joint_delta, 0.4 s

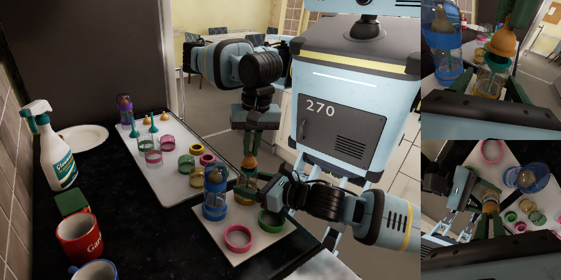R joints 114 26 -85 104 -82 97 -147, 438 -79 172, 0 0 -100, 71 -70 0, 11. L joints 69 30 -73 104 -79 25 -45, 438 -81 66, 8 -96 -25, -100 -9 1, 75. Torso joints 472. Base. Camera 881 215 516, -61 -60 -52, -71 71 1

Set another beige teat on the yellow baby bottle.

R489501493504488491502498
